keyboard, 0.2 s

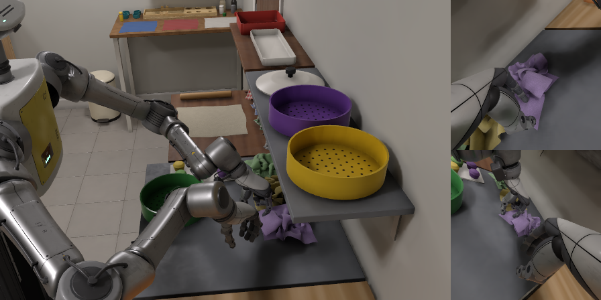R 12 816 850, 0 100 0, 71 0 71, 30, tips 15 28 134, 25 74 135, 6 74 135, -11 74 131. L 74 895 1043, 0 100 0, -99 0 17, 18, tips 15 -27 134, 17 -75 135, 7 -47 80, -11 -44 72. Base. Camera 919, -1 54 84, 100 3 0

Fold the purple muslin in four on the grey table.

R> x1 L> d1 f2 z4
